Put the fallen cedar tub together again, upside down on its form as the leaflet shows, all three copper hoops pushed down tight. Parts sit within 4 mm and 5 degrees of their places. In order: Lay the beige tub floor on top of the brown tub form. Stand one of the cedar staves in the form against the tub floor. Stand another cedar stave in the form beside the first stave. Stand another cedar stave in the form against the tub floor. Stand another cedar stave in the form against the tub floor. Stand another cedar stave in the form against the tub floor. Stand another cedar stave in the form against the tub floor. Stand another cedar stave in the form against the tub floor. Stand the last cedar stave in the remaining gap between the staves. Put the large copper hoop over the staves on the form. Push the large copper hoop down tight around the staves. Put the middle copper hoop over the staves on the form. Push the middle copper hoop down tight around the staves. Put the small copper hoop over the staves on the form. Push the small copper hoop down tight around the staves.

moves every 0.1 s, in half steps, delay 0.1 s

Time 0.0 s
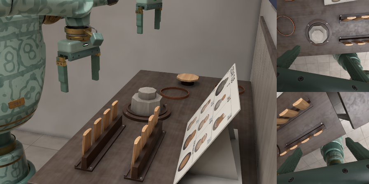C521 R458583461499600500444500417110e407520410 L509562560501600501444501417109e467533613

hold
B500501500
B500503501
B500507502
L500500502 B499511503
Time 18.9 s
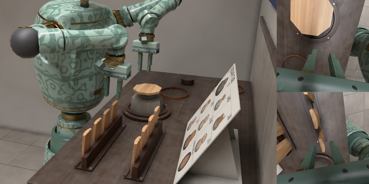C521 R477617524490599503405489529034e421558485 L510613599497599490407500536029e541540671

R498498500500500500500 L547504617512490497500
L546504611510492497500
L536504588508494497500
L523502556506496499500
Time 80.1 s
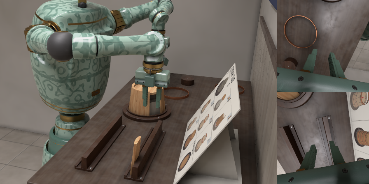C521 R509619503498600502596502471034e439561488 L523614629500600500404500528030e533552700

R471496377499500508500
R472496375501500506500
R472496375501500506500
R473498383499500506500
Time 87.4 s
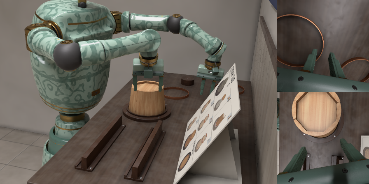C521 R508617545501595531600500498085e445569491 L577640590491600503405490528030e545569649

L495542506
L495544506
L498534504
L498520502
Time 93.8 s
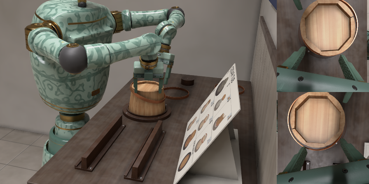C521 R509623552501595531600500499085e449573494 L519623581483595474416500554084e546563665

R500524504 L498524498498500498500
R500532498498500500500 L500534500
R500538496498500498500 L504540502e502516500
R501544494 L504544502500500496500
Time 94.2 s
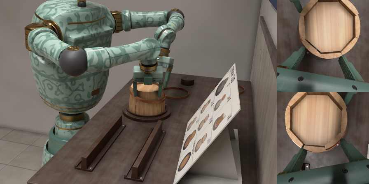C521 R508628553501595531600499499086e448577494 L519628581483595474416500554085e546566665

R501542494500500498500 L506542503
R500534496498500498500 L504538504498500496500
R500528498 L502532502
R500528498 L502532500
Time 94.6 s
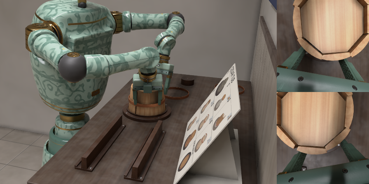C521 R509635551502595530600498498085e448580494 L520635582485595473416502554085e546570665

R500526498 L502532500
R500526498 L502528502
R500526498 L500528502
R500526498500500500500 L500526502
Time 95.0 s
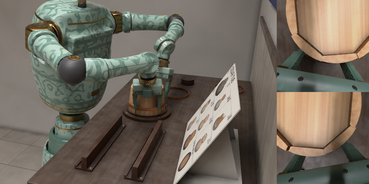C521 R509640551503595530600498499085e447583494 L520640582485595473416503555085e546573665

L500520502
R498516500
L500514500
hold
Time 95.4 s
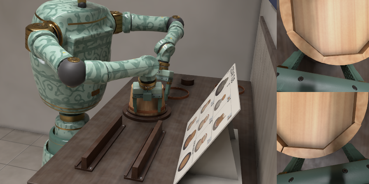C521 R509642551502595531600498499085e447584494 L520642582485595473416502554085e546574666

R500502498 L504506502502498498460
R499476494500502500500 L522494518504496498460
R497444486500504500500 L545484532504494500462
R494412477500506500500 L573480553506492499500
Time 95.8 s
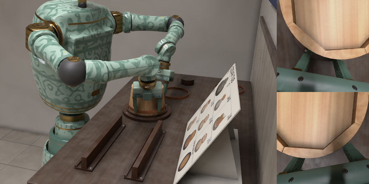C521 R509640551502595530600498498085e447583493 L523641585486596474416502554044e546573667

R492396481502508502500 L594484573510490497500
R493412485502508504500 L601490578512490497500
R495440487 L603492576512492499500
R497468492500502500500 L605490578512490499500
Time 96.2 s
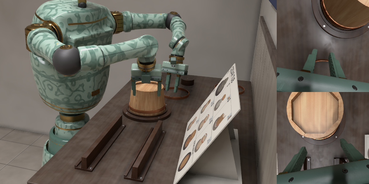C521 R507619546503595531600500492085e444571490 L545638601489598481412499547030e543570683

R498490498500502500500 L603490578514490497500
L603492578514490497500e495490516
L603494578512490497500e497488508
L603498578512490497500
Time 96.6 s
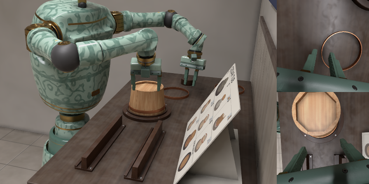C521 R507616545503595531600500492085e443570490 L568636618490599490409495540030e541568688

L603504578514490499500
L603512576514490499500
L600516574512490497500
L583516562510492497500
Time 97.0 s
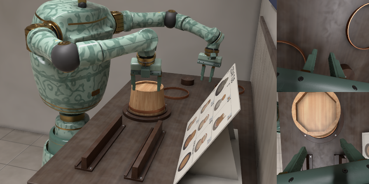C521 R507616545503595531600500492085e444570490 L590638636490599499406491533030e543570683

L560510544508494499500
L532504521
hold
L500500500
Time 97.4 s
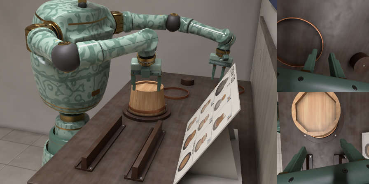C521 R507616545503595531600500492085e444570490 L601640644489599503405489529030e544572678

hold
L498504500
L498522504
L497540508500500498500
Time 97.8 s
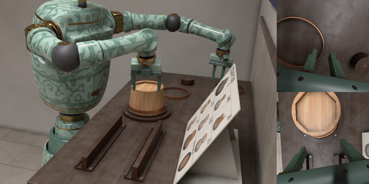C521 R507616545503595531600500492085e444570490 L601641644490599503405490529030e544573678

L495542506
L496532504
L498520502
L498508500500498500470
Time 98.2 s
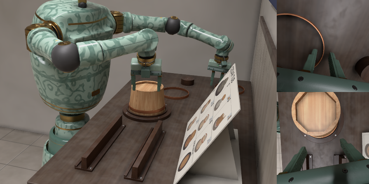C521 R507616545503595531600500492085e444570490 L600649645491600503405490529030e544577678

hold
hold
hold
L498494500
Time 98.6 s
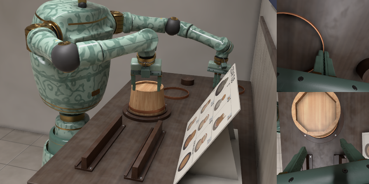C521 R507616545503595531600500492085e444570490 L600650645491600503404490528001e544577678

L491470493e499476510
L476444482
L443440461
L413450442
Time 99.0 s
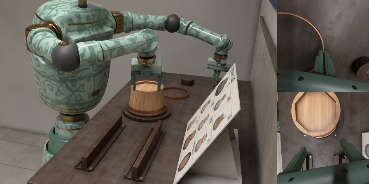C521 R507616545503595531600500492085e444570490 L596642642491600503404491528001e543571683

L400456436
L400458436
L398458434
L400458434502502502500e501464486
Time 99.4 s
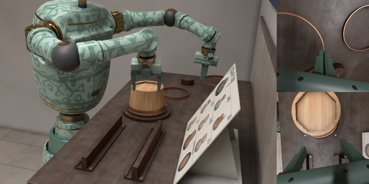C521 R507616545503595531600500492085e444570490 L575633628492600503404492528001e542565687

L400456432
L400456432500500502500
L398456434
L400458436500500502500
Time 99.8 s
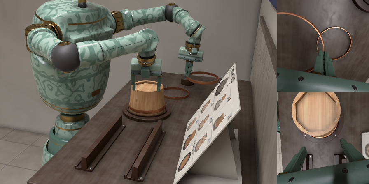C521 R507617545503595531600500492085e444570490 L554624613492600503404491528001e542557680

L400458434
L400460432
L400468430
L398478430500500500500
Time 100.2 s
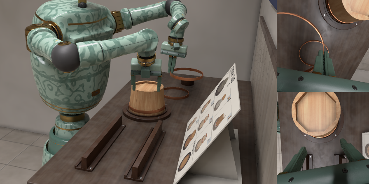C521 R507616545503595531600500492085e444570490 L532615598491600503405491528001e543549666

L394492430
L396504430
L396512430500500502500
L402514433
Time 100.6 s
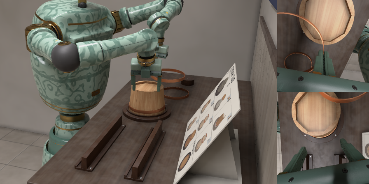C521 R507616545503595531600500492085e444570490 L509614583491600504405491528001e539544644

L419512444
L441508460498500500500
L468504481
hold
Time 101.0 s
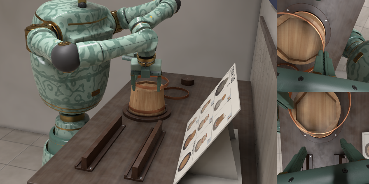C521 R507616545503595531600500492085e444570490 L494617572491600504405490528001e535544630

hold
L500498500
hold
L496504498502500504500
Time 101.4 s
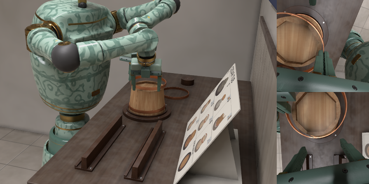C521 R507616545503595531600500492085e444570490 L493617572490599503405490528001e535544630

L496510498503500510500
L498510498502500516500
L500508498504500518500
L502506498504500516500
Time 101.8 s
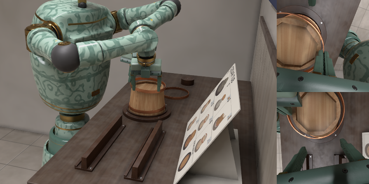C521 R507617545503595531600500492085e444570490 L493619571481598506406480528001e537549631

L502504498504500516500
hold
L500500502502500504512
hold
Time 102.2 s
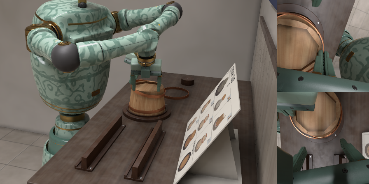C521 R507617545503595531600500492085e444570490 L493620571472596509409470528001e538553631

hold
hold
L502498500
L514486505494502497500
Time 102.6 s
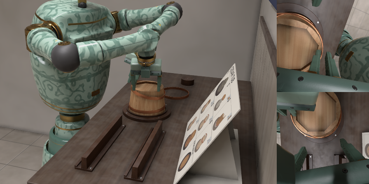C521 R507617545503595531600500492085e444570490 L493620571471595509409470527013e538553631

L533474515486506495540e510482541
L557472532477510490540
L574476543469514485540
L582488548463516484532
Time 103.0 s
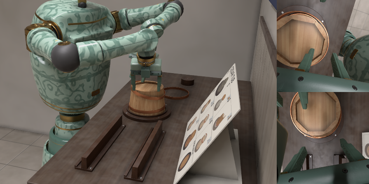C521 R507616545503595531600500492085e444570490 L503615576477597498409479536053e542551647

L580502546463514486500
L561512536471510489500
L542514524481508492500
L521508512490504497500
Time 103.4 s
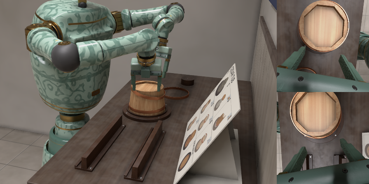C521 R507616545503595531600500492085e443570490 L519616585485596475412498547085e545560670

hold
L500500500
hold
R500500504
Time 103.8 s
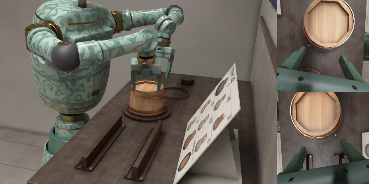C521 R507616545503595531600500492085e443570490 L521617586485595473412500548085e545561671

R500504516
R499510528 L496500498
R501512534 L490510483
R501514532500498500500 L483520468
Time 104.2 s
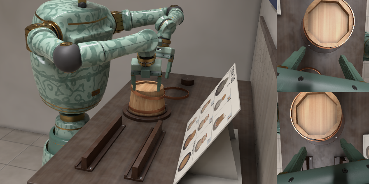C521 R507618549503595531600500492085e446572492 L520617585485595473412500548085e545561669

R500520518 L486524477
R499524506500500500500 L495526491
R497522506 L496524498
R499520506 L496520498498500500500
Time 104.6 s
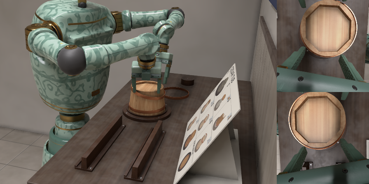C521 R507623552502595531600500492085e447574493 L518623581485595473412500548085e546564665

R500524502500500498500 L498526498498500498500
R498528500500500496500 L500530500498500496500
R498528498 L502530500
R498526498500498500500 L502530500500498496500
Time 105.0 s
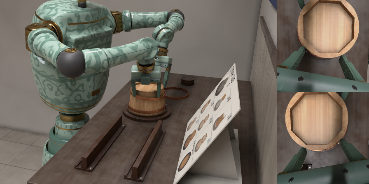C521 R507627553505595530600498491085e446577492 L518627581486595472412501548086e546567665

R498526498 L502530500
R498526500 L502528500
R500526500 L502528500
R500524500 L502526500
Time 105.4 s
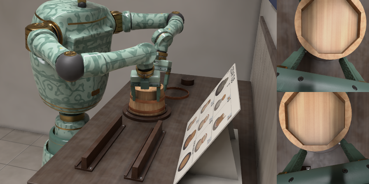C521 R507631552505595531600498491086e446579492 L518631582487595472412502547086e546569665

R498518500 L502518500
hold
L500508498
hold
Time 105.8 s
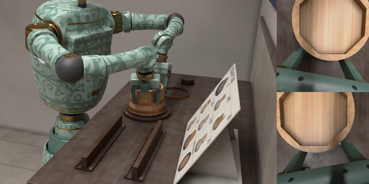C521 R507633552504595531600498491085e446580492 L518633582487595472412502547086e546570665

R498502500498500500500 L502506500500498498500
R490482495498510500500 L509498511502488498500
R479456492500524500500 L518492524506472499460
R463436488502542502500 L525494536512452499460
R453432490502554502500e452470471 L528502545516438501460
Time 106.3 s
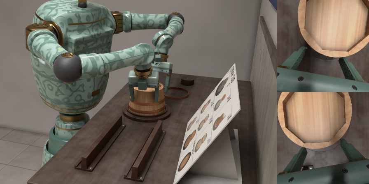C521 R504627550508595529598498478085e441577489 L521632585491596474406500533061e546567669

R459444490502548502500 L530508547518430504483
R472462493502534502500 L530510547518430506500
R486480497500518500500 L530512545515430507500
R496494500500506500500 L528516545515428509500
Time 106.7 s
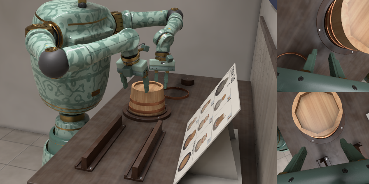C521 R496617548516595526586500449085e434573486 L528634596499599483402496481030e545564674

L526518545513428513500
L524518540511430513500
L519516534509442511500
L512514523505456509500
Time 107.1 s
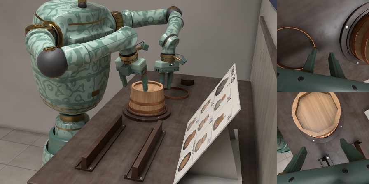C521 R496616548517595526585500448085e434573486 L534639605496600491426491433030e544563679

R498500500 L507508513501476506500
hold
L500500500500500500500
hold
